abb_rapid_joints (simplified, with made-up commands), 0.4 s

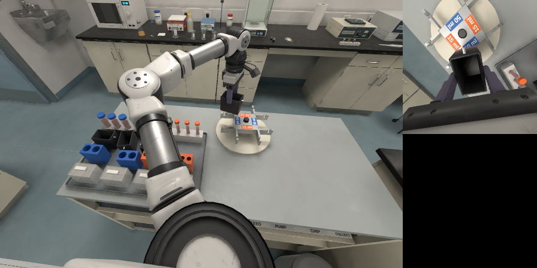R joints -36 104 88 81 73 91 68, 816 -67 201, -2 -8 -100, -92 39 -1, 56. Torso joints 677. Base. Head 6 50. Camera 247 8 613, 64 7 -77, 11 -99 0
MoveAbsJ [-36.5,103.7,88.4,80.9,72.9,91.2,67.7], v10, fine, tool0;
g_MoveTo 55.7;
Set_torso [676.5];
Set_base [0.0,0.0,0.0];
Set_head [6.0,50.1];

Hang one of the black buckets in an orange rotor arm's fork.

MoveAbsJ [-24.4,102.9,91.7,65.7,73.4,90.0,53.4], v200, fine, tool0;
g_MoveTo 45.7;
Set_base [0.0,-0.1,0.0];
